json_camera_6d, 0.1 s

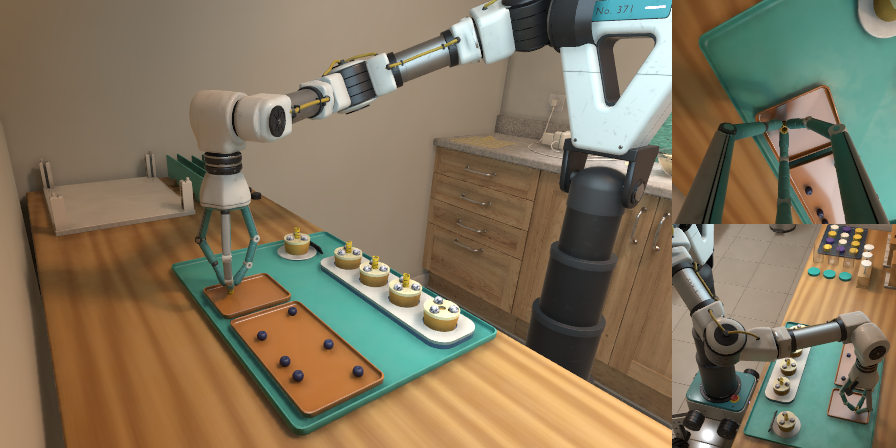R -191 103 790, -4 94 35, 95 15 -29, 8, tips 0 -9 200, 9 5 200, -10 6 199. Base. Camera 414, 4 -94 -35
{"arm": {"position": [-0.191, 0.103, 0.790], "rotation": [0.322, -0.320, 0.891, 0.946, 0.145, -0.290], "gripper": 0.008, "thumb": [0.000, -0.009, 0.200], "index": [0.009, 0.005, 0.200], "middle": [-0.010, 0.006, 0.199]}, "base": [0.000, 0.000, 0.000]}

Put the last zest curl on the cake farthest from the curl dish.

{"arm": {"position": [-0.160, 0.095, 0.780], "rotation": [0.322, -0.320, 0.891, 0.946, 0.146, -0.290], "gripper": 0.000, "thumb": [0.000, -0.006, 0.199], "index": [0.004, 0.002, 0.198], "middle": [-0.005, 0.002, 0.197]}, "base": [0.000, 0.000, 0.000]}
